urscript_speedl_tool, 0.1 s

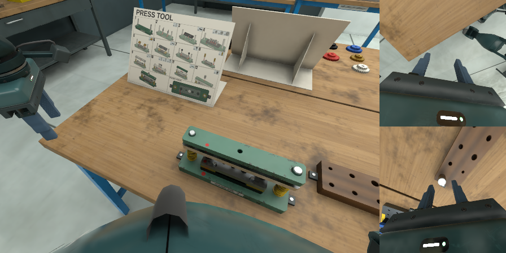R 552 355 112, -1 100 0, -32 0 95, 43. L -302 282 265, 0 100 0, 37 0 -93, 60. Base. Head -5 48. Camera 1325, 0 74 67, 100 0 0

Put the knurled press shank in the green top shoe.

speedl(in_tool([-0.017, -0.012, 0.076, -0.01, 0.00, -0.03]), a=5) # right
rq_move(156) # right
speedl(in_tool([0.000, 0.000, 0.000, 0.00, 0.00, 0.00]), a=5) # left
rq_move(116) # left
set_base([0.000, 0.000, 0.00])
set_head([0.00, 0.00])
